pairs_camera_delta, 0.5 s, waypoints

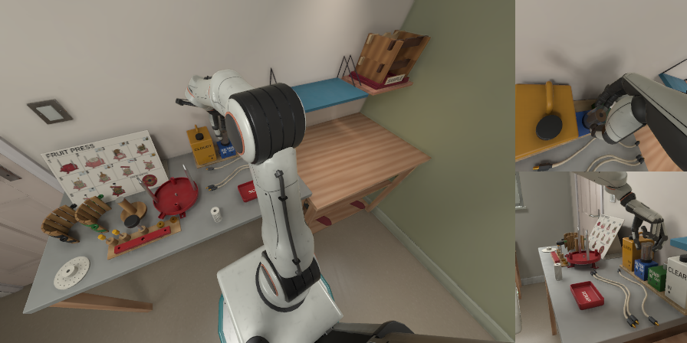R -169 -192 850, 1 67 75, 27 -72 64, 42, tips 21 33 177, 34 96 178, 9 98 177, -14 57 94, -30 55 85. Camera 666, 0 -65 -76

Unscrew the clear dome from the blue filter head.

position x=+1 y=-1 z=-2 rotation rx=+0.1 ry=-22.3 rz=-24.0 grip=-19 thumb thumb_x=+1 thumb_y=+19 thumb_z=-4 index index_x=-1 index_y=-7 index_z=-2 middle middle_x=+0 middle_y=-10 middle_z=-3 ring ring_x=+0 ring_y=+0 ring_z=-8 little little_x=+1 little_y=+2 little_z=-7
